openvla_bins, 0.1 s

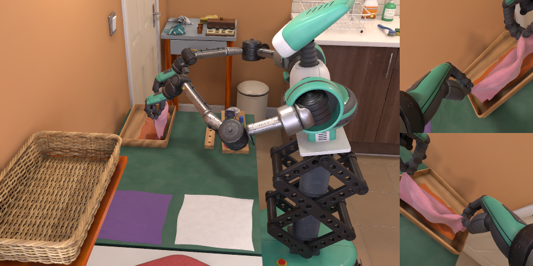R -173 -174 1972, -11 85 52, -99 -4 -14, 0, tips 16 45 122, 23 56 125, 6 59 124, -10 43 56, -22 42 51. L -191 -72 1807, -11 84 53, 95 24 -18, 0, tips 14 -41 124, 25 -48 125, 6 -52 123, -10 -43 56, -22 -41 51. Base. Camera 1782, 1 -86 -52

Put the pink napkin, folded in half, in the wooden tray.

130 129 129 128 128 128 0 128 128 128 128 128 128 128 128 128 128 128 128 128 128 128 128 129 129 128 128 128 0 128 128 128 128 128 128 128 128 128 128 128 128 128 128 128 128 128 128
